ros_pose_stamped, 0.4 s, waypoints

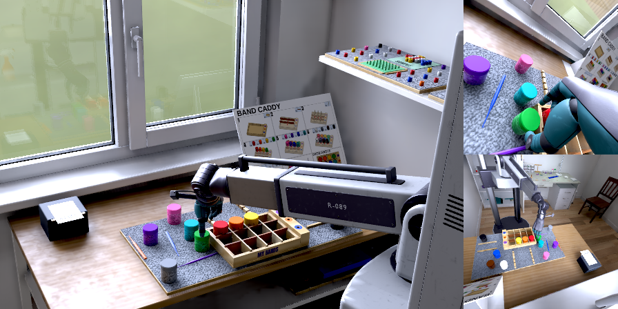R 729 -4 88, 0 1 -100, 71 -70 -1, 32, tips 15 13 122, 15 83 123, 6 36 87, -8 32 78, -18 32 70. Base. Camera -386 1012 1000, 64 -65 -41, -70 -71 3
pose: {position: {x: 0.7295, y: -0.0042, z: 0.0885}, orientation: {x: -0.923, y: -0.386, z: -0.001, w: 0.004}}
gripper: {position: 0.0317}
thumb: {thumb_x: 0.0153, thumb_y: 0.0127, thumb_z: 0.1217}
index: {index_x: 0.0154, index_y: 0.0827, index_z: 0.1231}
middle: {middle_x: 0.0064, middle_y: 0.0361, middle_z: 0.0867}
ring: {ring_x: -0.0083, ring_y: 0.0319, ring_z: 0.0777}
little: {little_x: -0.0184, little_y: 0.0321, little_z: 0.0703}
base: {forward: 0.0000, left: 0.0000, turn_left: 0.000}

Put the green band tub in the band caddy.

pose: {position: {x: 0.7309, y: -0.0028, z: 0.0705}, orientation: {x: -0.923, y: -0.386, z: -0.001, w: 0.003}}
gripper: {position: 0.0259}
thumb: {thumb_x: 0.0153, thumb_y: 0.0183, thumb_z: 0.1217}
index: {index_x: 0.0154, index_y: 0.0782, index_z: 0.1230}
middle: {middle_x: 0.0063, middle_y: 0.0362, middle_z: 0.0873}
ring: {ring_x: -0.0083, ring_y: 0.0318, ring_z: 0.0774}
little: {little_x: -0.0181, little_y: 0.0324, little_z: 0.0708}
base: {forward: 0.0000, left: 0.0001, turn_left: 0.000}
